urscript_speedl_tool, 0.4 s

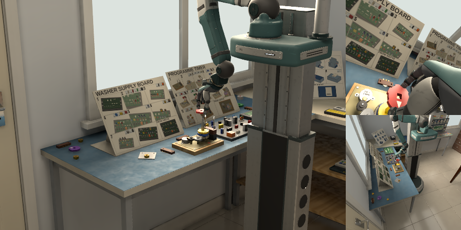R 125 671 2168, -15 99 -7, -40 0 91, 29, tips 15 17 124, 15 77 126, 6 45 63. Base. Camera 1625, 0 31 95, 100 1 0

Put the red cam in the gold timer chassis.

speedl(in_tool([-0.026, 0.010, 0.023, -0.02, -0.02, 0.05]), a=5)
rq_move(219)
set_thumb([0.000, 0.000, 0.000])
set_index([0.000, 0.000, 0.000])
set_middle([0.000, 0.000, 0.000])
set_base([0.000, 0.000, 0.000])
